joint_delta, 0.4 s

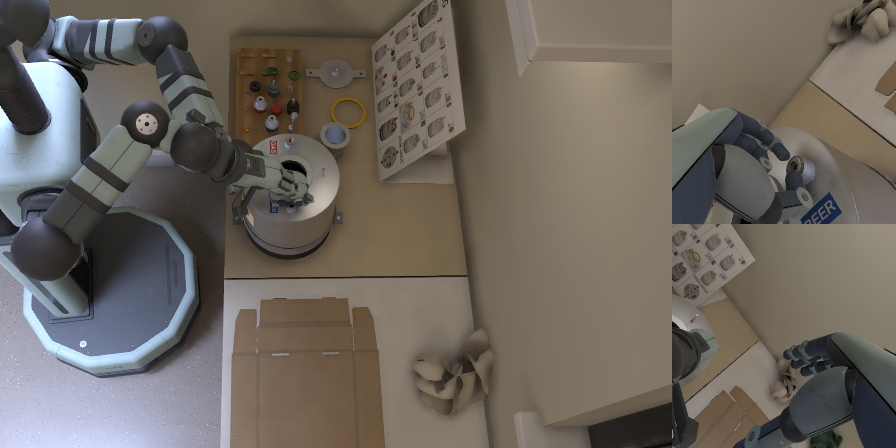R joints 170 30 52 90 76 -36 -38, 453 -217 1227, 0 0 -100, 100 0 0, 81, tips 13 -10 103, 18 89 104, 3 90 105, -11 90 102. L joints 124 -17 76 68 73 1 -9, 522 -148 998, 6 -2 -100, -99 10 -7, 7, tips 15 -24 90, 15 -51 92, 5 -36 57, -8 -34 50. Torso joints 654. Base. Camera 412 -730 2264, 14 38 -91, 99 -14 9

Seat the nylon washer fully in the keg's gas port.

L527495508471510468478508t500504501i499492500m500500504r500501504 B500500500
